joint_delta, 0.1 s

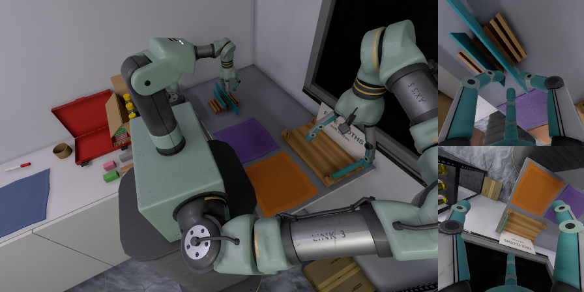R joints 116 25 -84 97 -111 130 119, 444 -89 396, 0 0 -100, 0 100 0, 142, tips 0 -82 147, 71 41 147, -71 41 147. L joints 84 87 -92 90 -120 98 -28, 370 599 123, 1 0 -100, 100 -1 1, 31, tips 0 24 146, 20 -12 146, -20 -12 146. Torso joints 470. Base. Camera 67 -348 851, 12 63 -77, 94 -33 -12

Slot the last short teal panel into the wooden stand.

R500502500501500499499500 L501499500502498502502501t500500500i500500500m500500500 B505503544
